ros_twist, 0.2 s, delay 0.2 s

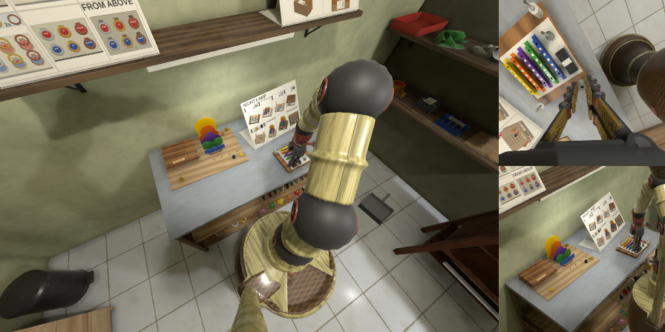R 369 -303 88, 0 0 -100, -87 49 0, 15. Base. Camera 35 155 868, 47 -26 -85, -49 -87 0

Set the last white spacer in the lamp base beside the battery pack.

twist: {linear: {x: 0.001, y: -0.001, z: -0.060}, angular: {x: 0.00, y: 0.00, z: 0.00}}
gripper: {position: 0.001}
cmd_vel: {linear: {x: 0.000, y: 0.000}, angular: {z: 0.00}}
